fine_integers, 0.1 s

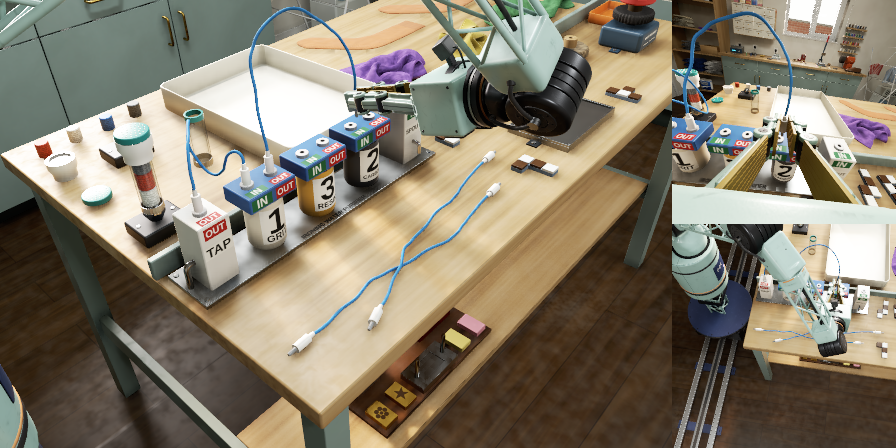R 779 -183 188, 1 95 -32, 100 0 0, 12. Camera 98 -810 641, 55 57 -61, 69 -72 -5
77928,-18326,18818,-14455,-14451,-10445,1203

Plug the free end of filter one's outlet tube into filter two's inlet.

77608,-17341,18206,-14436,-14527,-10301,676
